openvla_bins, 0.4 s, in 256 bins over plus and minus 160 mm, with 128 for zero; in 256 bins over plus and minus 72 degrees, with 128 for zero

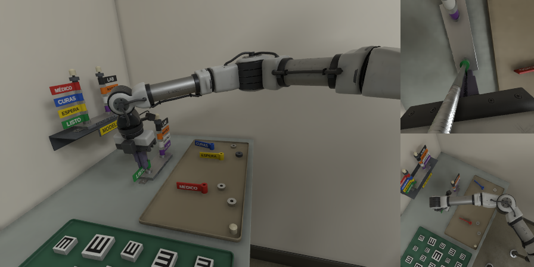R -186 101 631, 9 85 52, 97 5 -25, 4. Camera 381, -5 -92 -38

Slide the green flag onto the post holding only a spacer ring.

128 134 131 128 128 128 34
